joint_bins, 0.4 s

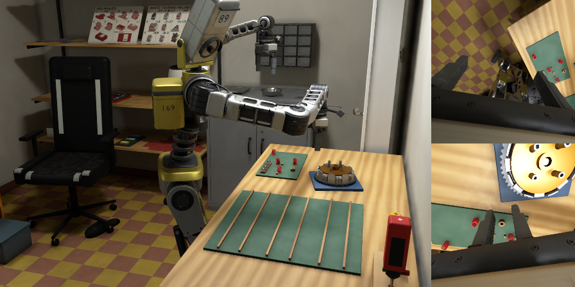R joints 78 24 -76 86 -102 98 -116, 485 -88 116, 1 0 -100, -7 -100 0, 28. L joints 149 60 -124 99 -61 105 -125, 378 331 351, 0 0 -100, 35 -94 0, 110. Torso joints 468. Base. Camera -76 -1640 640, 11 95 -30, 99 -12 -1

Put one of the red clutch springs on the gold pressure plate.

122 95 119 133 121 125 146 59 128 128 128 128 128 128 128 255 128 128 128 128
